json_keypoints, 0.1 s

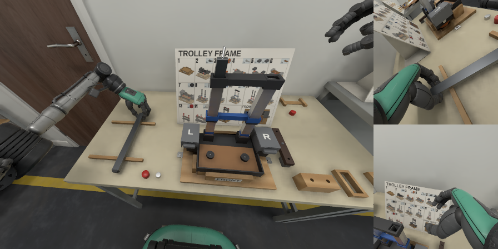R 503 -274 1116, 15 57 -81, 99 -6 14, 44, tips 15 17 124, 24 76 125, 6 76 125, -10 40 66, -21 39 59. L 594 270 785, -6 1 -100, -1 100 1, 17, tips 15 -30 124, 24 -63 126, 6 -63 125, -10 -40 62, -21 -40 56. Base. Head 5 35. Camera 191 8 1194, 66 7 -75, 9 -100 -2
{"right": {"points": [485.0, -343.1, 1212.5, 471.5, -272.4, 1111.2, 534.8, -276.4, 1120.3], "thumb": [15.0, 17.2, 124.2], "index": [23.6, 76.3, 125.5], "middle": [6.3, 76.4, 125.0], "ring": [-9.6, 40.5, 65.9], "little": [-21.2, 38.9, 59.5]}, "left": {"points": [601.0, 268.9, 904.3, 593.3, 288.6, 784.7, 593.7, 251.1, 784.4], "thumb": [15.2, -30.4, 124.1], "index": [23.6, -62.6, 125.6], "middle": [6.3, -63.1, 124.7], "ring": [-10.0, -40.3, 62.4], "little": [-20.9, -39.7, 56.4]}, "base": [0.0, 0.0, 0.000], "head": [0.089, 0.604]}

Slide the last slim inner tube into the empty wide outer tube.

{"right": {"points": [484.9, -343.0, 1212.5, 471.5, -272.3, 1111.3, 534.7, -276.3, 1120.3], "thumb": [14.8, 17.2, 124.2], "index": [23.6, 75.8, 125.5], "ring": [-9.7, 40.5, 65.5], "little": [-21.0, 38.8, 59.5]}, "left": {"points": [598.4, 269.6, 914.0, 592.9, 280.9, 794.1, 593.1, 258.3, 794.1], "thumb": [17.2, -53.4, 116.1], "index": [21.6, -48.5, 120.5], "middle": [5.3, -53.1, 120.7], "ring": [-10.0, -40.3, 59.4], "little": [-20.4, -40.4, 55.0]}}
